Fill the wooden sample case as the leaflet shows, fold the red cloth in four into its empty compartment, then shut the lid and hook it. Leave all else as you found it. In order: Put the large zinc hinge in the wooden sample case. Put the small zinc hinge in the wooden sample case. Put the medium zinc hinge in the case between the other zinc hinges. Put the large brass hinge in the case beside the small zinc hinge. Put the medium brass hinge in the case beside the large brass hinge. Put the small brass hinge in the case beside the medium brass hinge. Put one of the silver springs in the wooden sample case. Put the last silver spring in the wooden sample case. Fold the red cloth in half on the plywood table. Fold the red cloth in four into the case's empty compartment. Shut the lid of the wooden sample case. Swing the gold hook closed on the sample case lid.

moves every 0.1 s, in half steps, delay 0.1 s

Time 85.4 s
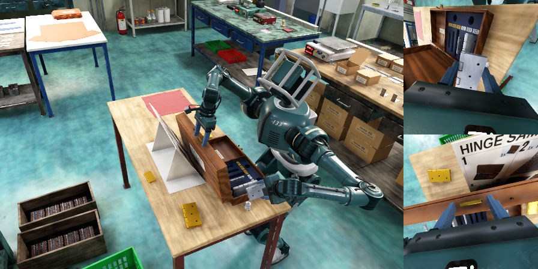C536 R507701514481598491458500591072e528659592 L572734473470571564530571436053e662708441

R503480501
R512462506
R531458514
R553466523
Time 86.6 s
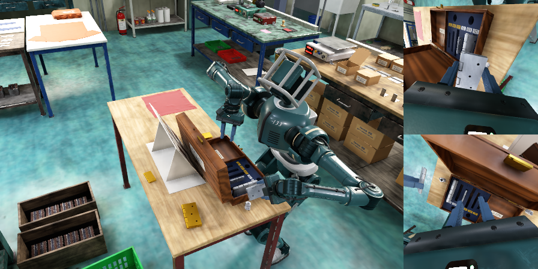C536 R538701512494597475405502531035e525659598 L572734473470571564530571436053e663708441

R530532452485412511500
R529530455482418513500
R518518472488448508500
R506506490495482503500
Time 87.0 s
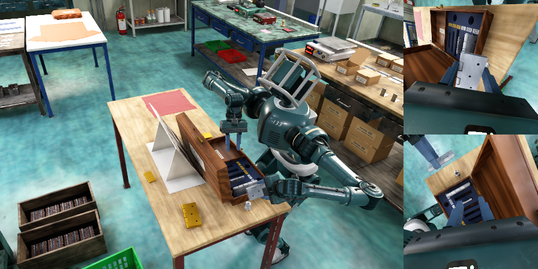C536 R544707503504594465403495477035e521668594 L572734473470571564530571436053e663708441

hold
hold
R498500501
hold
R506506490495482504500
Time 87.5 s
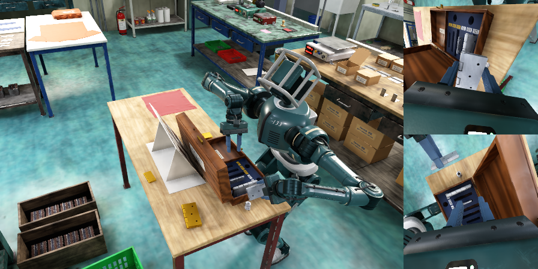C536 R544707503504593464403495476035e520668594 L572734473470571564530571436053e663708441

R518518469486448513500e491524486
R528530456478424519500e487540477
R530532452474418524500e484548476
R530532452471418527500e486552476
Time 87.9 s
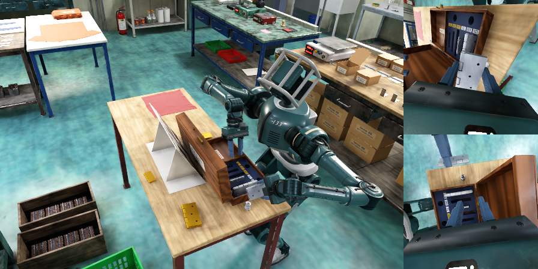C536 R548711496510590457421481441035e518676590 L572734473470571564530571436053e663708441

R530530452467420529500e488552475
R530530450465422530500
R530530452463424533500
R529528453464428535500
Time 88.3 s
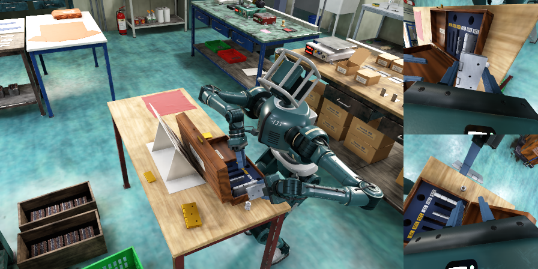C536 R554717487520582447466455418035e516685586 L572733473470571564529571436053e662708441

R528526456464434535500
R522522463466446532500
R517516474475462523500
R509510487485478514500
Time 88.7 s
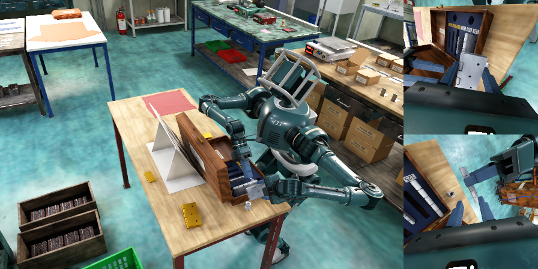C536 R560723477529572437523431431035e516697580 L572734473470571564530571436053e663708441

hold
R500502500499498503500
hold
hold
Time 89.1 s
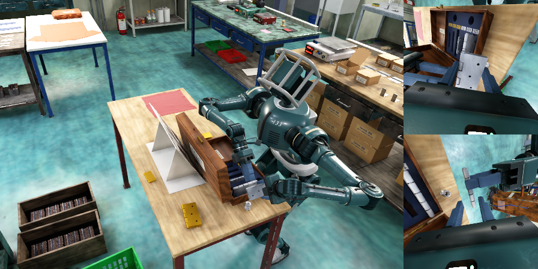C536 R561724476530571436530429436035e516698580 L572734473470571564530571436053e663708441

R505508491
R507518483
R511526477
R510526475
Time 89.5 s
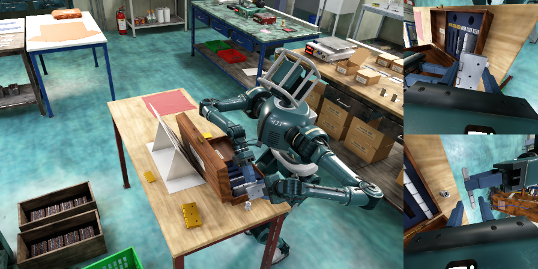C536 R562727474530571436530430436035e517699577 L572734473470571564530571436053e663708441

R511524477
R507520481500500500465
R504512489
R501504497
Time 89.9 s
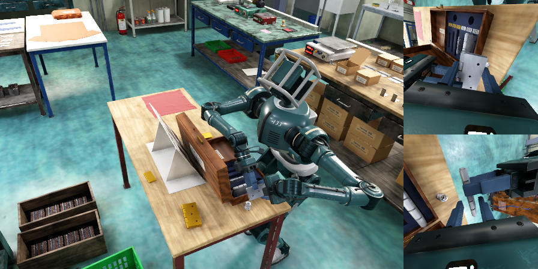C536 R564731469530571436530430436028e519701573 L572734473470571564530571436053e663708441

hold
hold
hold
L499498498500498500517
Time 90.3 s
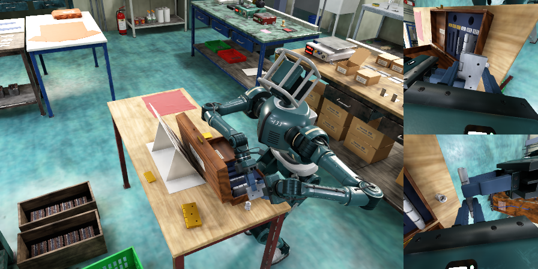C536 R564731469530571436530429436011e519701573 L572734473471571564529571436053e662708441

hold
hold
hold
L502498499
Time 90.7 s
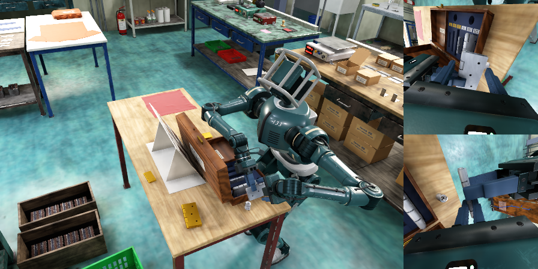C536 R564732469529571436530430436011e519701573 L572733473470571564530571436070e662708441

R498498510505500502500 L507486488
R495500527516500506500 L513472472
R486506560535500517500 L514468447500496496500
R479512590554500525500 L510474424501490488521
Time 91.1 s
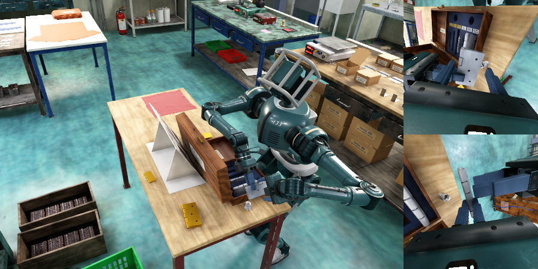C536 R563732473527577442533436430011e520696574 L573730469470571564530571436070e663708441

R473514615568500532500 L500494402501484479500
R472518622574500534500 L489514388501478473500
R477534602561500526500 L484524379500474471500
R484550569542500518500 L484526379499472470500
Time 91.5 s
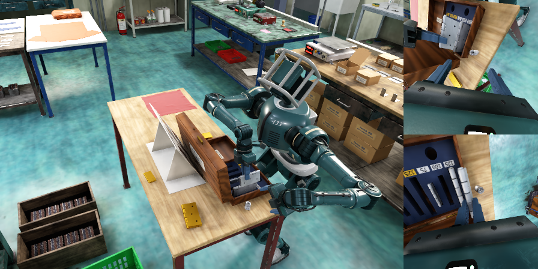C536 R557736496506599486542484411011e524685573 L573729447473575561549565442091e655704438

R491556537522500509500e505504491 L481528381499470470500e431472484
R496548515509500505500 L474528384498468468500e419466488
R500526504 L454530398496462464500
L432536422494456461500
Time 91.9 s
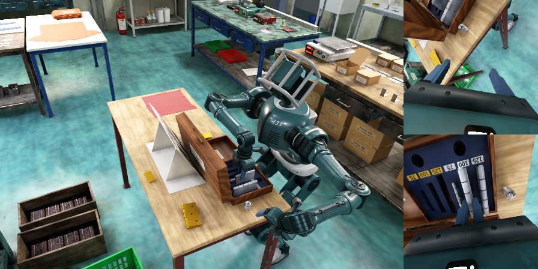C536 R556746503500600500542500409011e524686571 L569733425477579556571553454091e644700436

L409536472494456463500
L399530521493460468500
L401524556495468476500
L405520574496474482500e446484512
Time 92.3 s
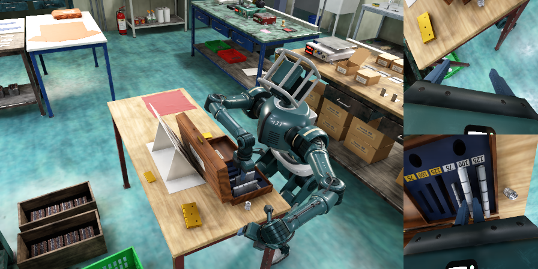C536 R556747503500600500543500409011e524687571 L549741419484587546594528480091e618696437

L409518579495478485500
L410514581495478485500
L413516582495478485500
R500500500 L411516582496476487500
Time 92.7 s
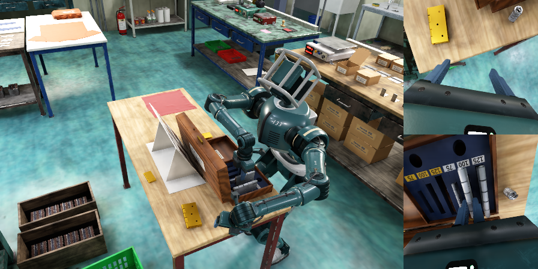C536 R556747503500600500542500409011e524687571 L529744436487590541599516496091e605693441

L411516582496476487500e423490539
L412514580496478487500
L416512575497478488500
L423514572498480490500
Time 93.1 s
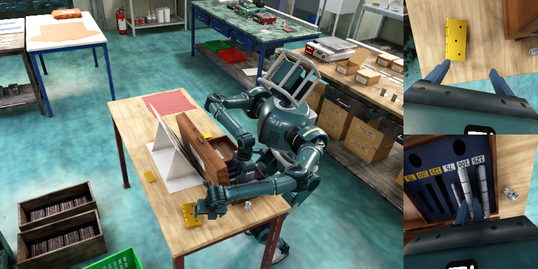C536 R556747503500600500542500409011e524687571 L510747454491593536599505512091e587693451

L440512555497484493500
L460506537497490495500
L482502518499494498500
hold
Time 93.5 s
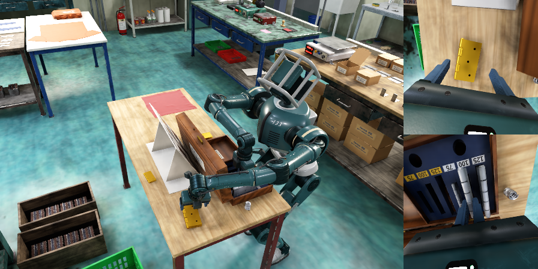C536 R556747503500600500543500409011e524687571 L499750465492594533597500522091e578694459

hold
hold
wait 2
R500496500
hold
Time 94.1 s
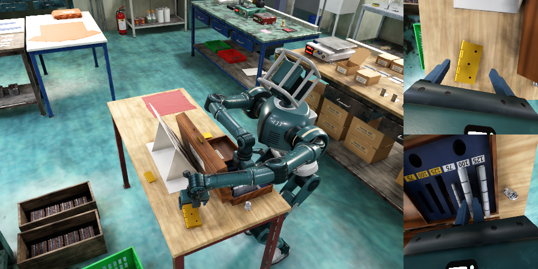C536 R556747503500600500543500409011e524687571 L499750465492594533597500523091e578694458

hold
hold
R492504497 L496522506
R482512495 L492544515e487516506
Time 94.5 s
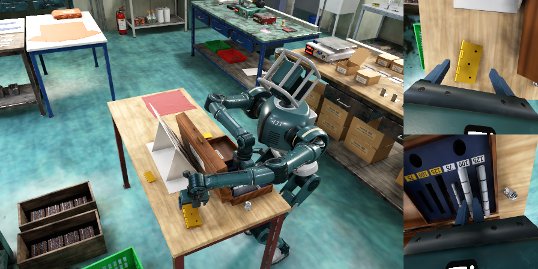C536 R556747503500600500543500409011e524687571 L499750465492594533597500523091e578694458

R479516492 L490560520e486520509
R483516493 L491560522
R491520495 L494554520
R497522499 L496544515
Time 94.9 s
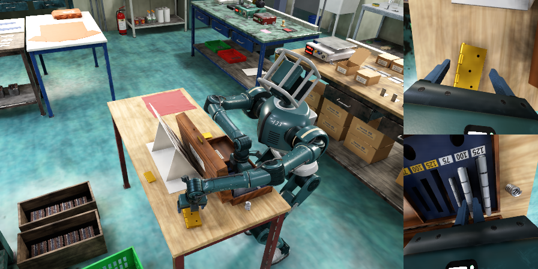C536 R552750502500600500542500409011e523689571 L497761468492594533597500523091e576699460

R500522500 L497524508
R500520500
R500520500
R500518500
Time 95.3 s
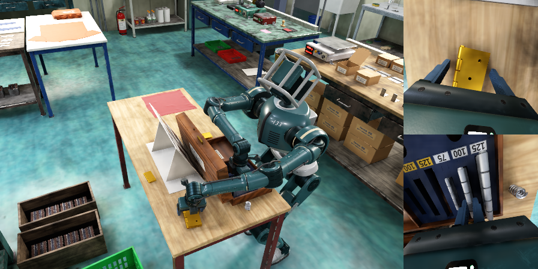C536 R552755502500600500542500409011e523692571 L497766470492594533597500523091e575702460

R501512502
hold
L500502500500500500460
L500502500500500500460
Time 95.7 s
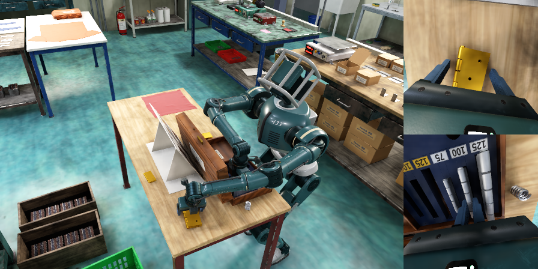C536 R552757501500600499542500409011e523693571 L497766470492594533597500523091e575702460

L500502500500500500460
L497502499500498500460
L498502501500500500460
L500502500500500500460
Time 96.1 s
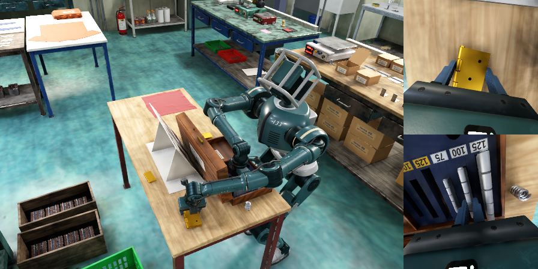C536 R552757501500600499542500409011e523693571 L497766471492594533597500523067e575702461

L500502500500500500490
L500502500500500500490
L500502500500500500490
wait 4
R501498502502500499510 L501484497
R501488502502500499509 L503462492
R500470500 L510430475501502502500
R501450497497500499500 L524410458502506504500
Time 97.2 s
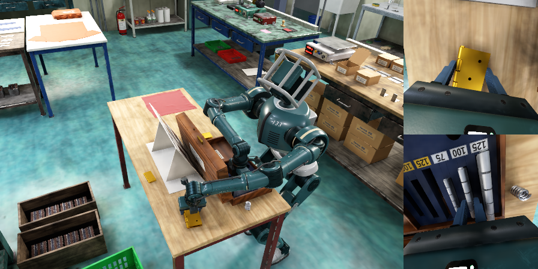C536 R552756502500600500542500409020e523691571 L497762469493594534597499523066e576699459

R504428485486500493500 L550420438503514505500e546460462
R508412470472500487518 L572444428505522506500e564472452
R513414449452500479500 L586466421506526508500e572488446
R516424432437500470500 L591480421509528509500e576498450
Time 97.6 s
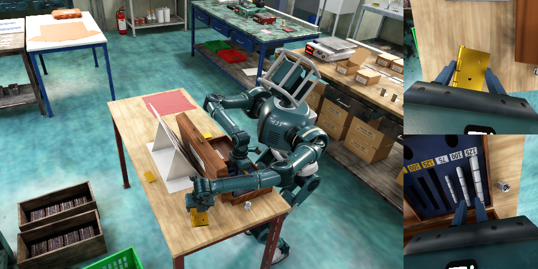C536 R553740497507599485542484411024e520687576 L509748456493592537599503511066e589693450

R515432429432500468500 L593486420509528509500e571502458
R514438436437500470500 L593488420507528510500e567506464
R511454453454500478500 L595488421507528510500e563508470
R508470470469500486500 L595486421508528512500e557510475
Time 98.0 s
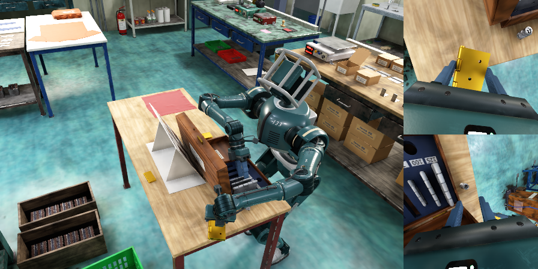C536 R556725483527578444533438429038e514695584 L529745439495590544599511491066e604694441

R504486485483500493500 L594486422509528514500e550510480
L597484429509530514500e545510483
R500500500 L606482452513540518500e559508485
L607478487517548525500e579506485
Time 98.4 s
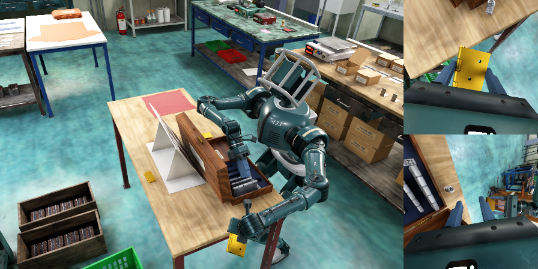C536 R556723480530571436530429436038e514697585 L550743423496586551593522470066e615697437

L588476540516550530500
L562476588516548530500
L536476618516542528500
L520478626517536525500
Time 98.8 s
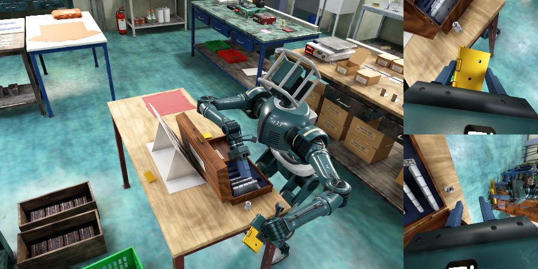C536 R556723480530571436530429436038e514698585 L566739430499579561573542447066e631699435

L512480627516532524500
L509482626514530524500
L508482625514528524500e533504504
L509482616514524524500e521502503
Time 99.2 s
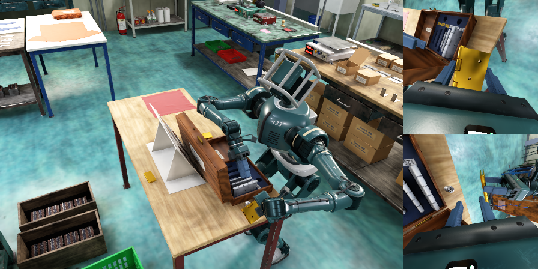C536 R556723480530571436530429436038e514698585 L570736460502572570546561436066e644702436

L506484588511518519500e514502502
L504488560508512512500e503500501
L501494530505506506500
L499496512
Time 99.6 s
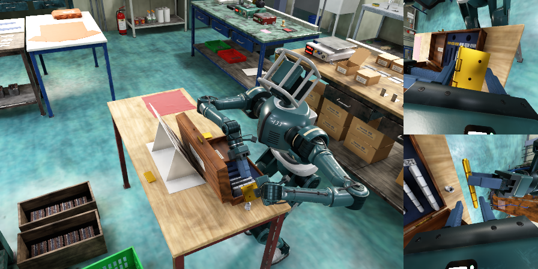C536 R556723480530571436530429436038e514698585 L572733476503567574531570435066e646702436

hold
hold
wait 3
R503500501 L498498501
hold
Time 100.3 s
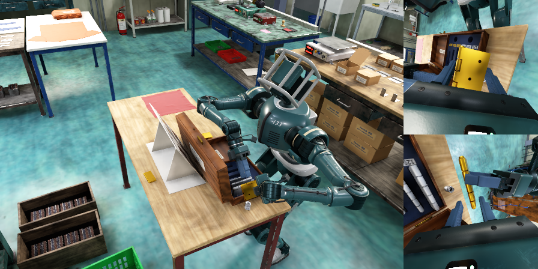C536 R557723480530571436530429436038e514698585 L571733478503567575530571436066e645702436

hold
hold
R505516487
R512530474
R516536468
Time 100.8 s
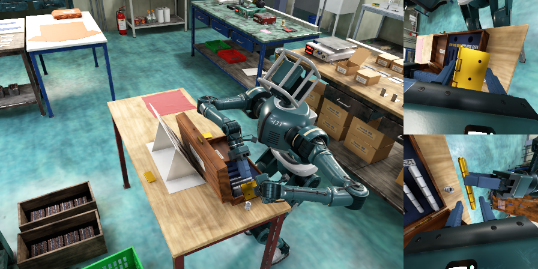C536 R557725478530571436530429436038e515699582 L571733478503567575530571436066e645702436

R513532472500500500462
R510520484
hold
R500500500
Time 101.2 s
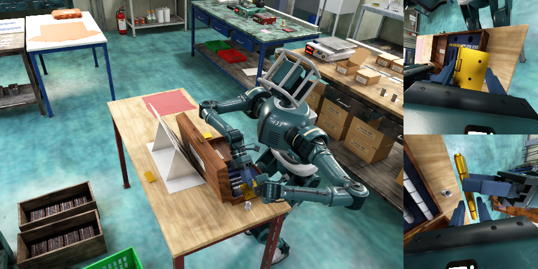C536 R560730473530571436530429436019e516701578 L571733478503567575530571436066e645702436

hold
hold
L501498502500500500517
hold
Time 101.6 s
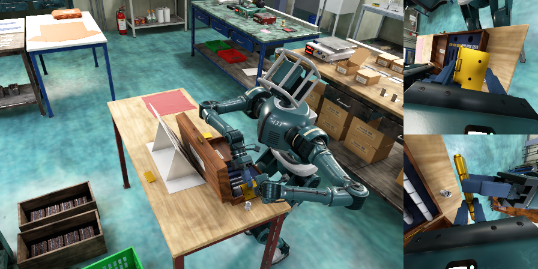C536 R560731473530571436530429436014e516701578 L571733478503566575530571436068e645702436

hold
hold
R499494503 L501498497
R497494512503500501500 L500486482
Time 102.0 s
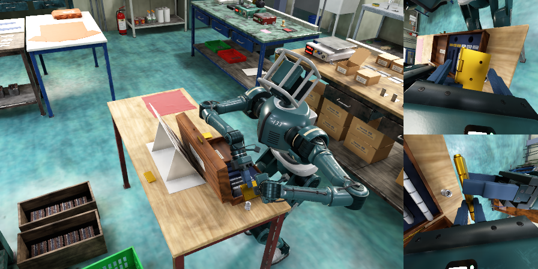C536 R560731473530571436531430436014e516701578 L571733478503567575530571436083e645702436

R492496526511500504500 L502470462
R485498556525500510500 L510466438
R474502585539500517500 L520470422
R468502609548500521500 L524482429
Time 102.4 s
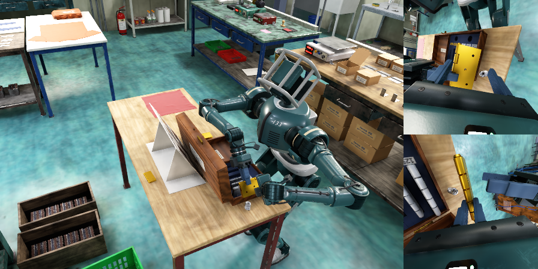C536 R557731482525581446535441427014e516695582 L573727467502566575530571436083e646701436

R464504624554500525500 L523494447
R464506628557500526500 L516500473
R463510622556502524500e506450522
R471526593542502518500
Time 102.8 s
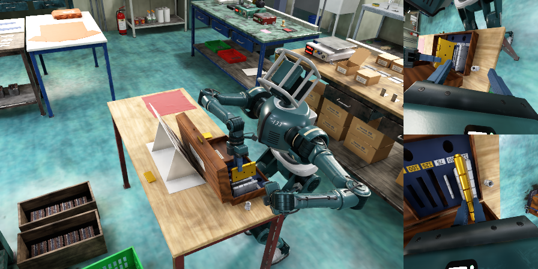C536 R550733507508598482542481412014e516683587 L576726458502566575530571436083e647702436

R481544562528500511500
R490550531516500506500 L500502500
R497542512
R502522504 L500500500
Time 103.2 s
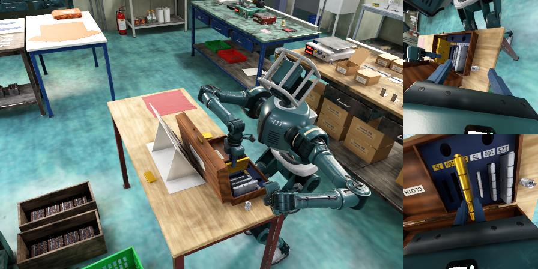C536 R546742519500600500542500409014e515685587 L576726458503567575530571436083e647702436

R501506502
hold
hold
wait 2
R500494500
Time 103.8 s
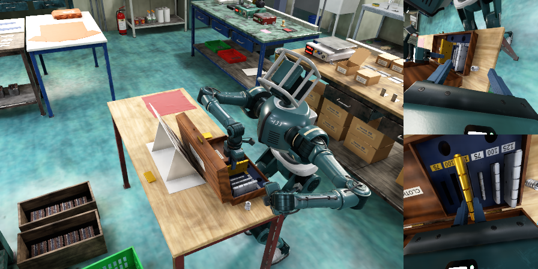C536 R546744519500600500542500409014e515686587 L576726458503567575530571436083e647702436

R500492500
hold
hold
hold
R491504495
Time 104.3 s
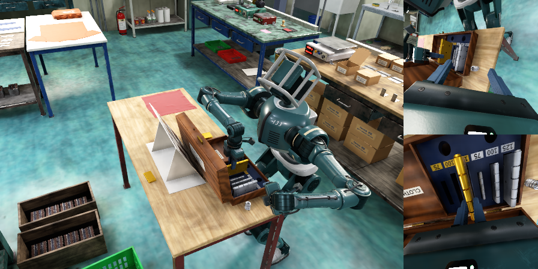C536 R546744519500600500542500409014e515685587 L576726458503567575530571436083e647702436

R482510491
R485518492
R493520494
R499522498
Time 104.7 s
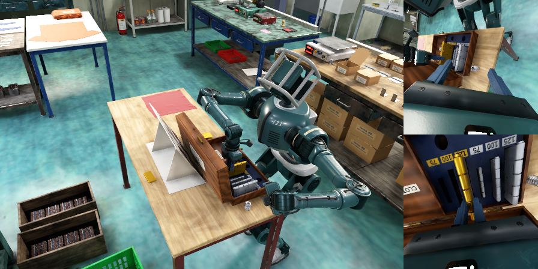C536 R543747517500600500542500409014e515688587 L576726458503567575530571436083e647702436

R500522500
R501522502
R501520502
hold
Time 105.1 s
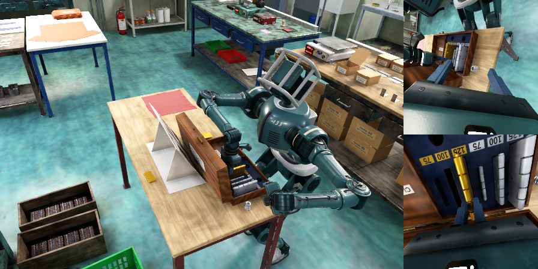C536 R543753517500600500542500409014e514691586 L576726458503567575530571436083e647702436

hold
R500498500
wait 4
R500500500
hold
hold
R500490500500500500510 L489498519501500502460
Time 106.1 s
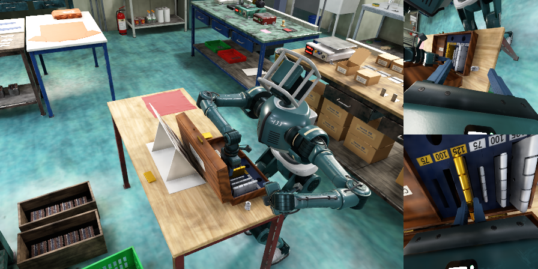C536 R543754517500600500542500409014e514691586 L576726458503567575530571436083e647702436

R500478500500500500509 L476498542499498503460
R500454500 L461496572497496504460
R497442508502500499540 L450494595496494506461
R485444543500500500540e493466545 L443494607496492506500e471482499
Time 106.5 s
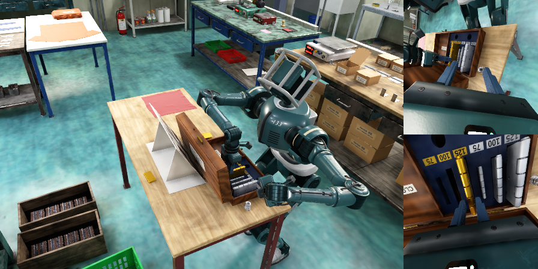C536 R543745518500600500542500409029e515687587 L569725472499568573530570435051e644701436

R470458581500502500540 L441494612497492508500e463478498
R460482606500502500540 L439492613497492508500e453476498
R457502614 L439492613497492508500e438474501
R457514618 L441492612497492508500e429470505
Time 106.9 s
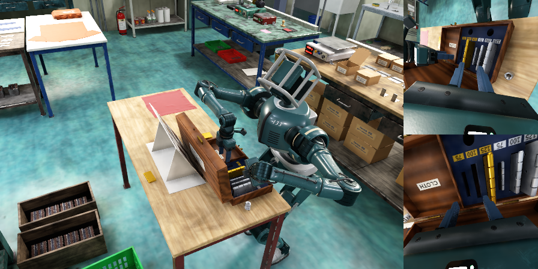C536 R535740538499600499542500409065e510684609 L556724496492570571530570435030e633695436

R456516621502502499500 L439492613497492508500e423464510
R456516621 L439492613497490508500
R456516621 L439492613497490508500
R457516620 L441490612499492507500
